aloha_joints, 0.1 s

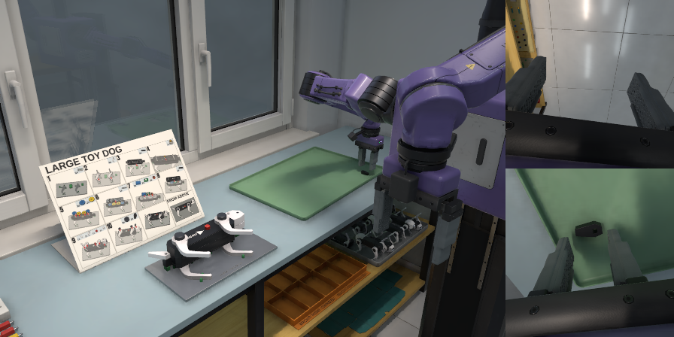R joints 139 95 -114 89 115 -77 15, -277 -544 761, 0 0 -100, 6 -100 0, 41. L joints 161 1 16 97 15 -77 40, 492 151 1087, 0 0 -100, 0 100 0, 94. Torso joints 726. Base. Camera 1026 476 1461, -54 -73 -41, -80 60 -1
[2.818, 0.020, 0.280, 1.694, 0.264, -1.349, 0.689, 1.00, 2.422, 1.655, -1.990, 1.548, 2.008, -1.344, 0.262, 0.43, 0.726, 0.000, 0.000, 0.000]

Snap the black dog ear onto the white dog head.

[2.818, 0.020, 0.280, 1.694, 0.264, -1.349, 0.689, 1.00, 2.441, 1.679, -1.965, 1.523, 1.998, -1.288, 0.243, 0.43, 0.726, 0.000, 0.000, 0.000]
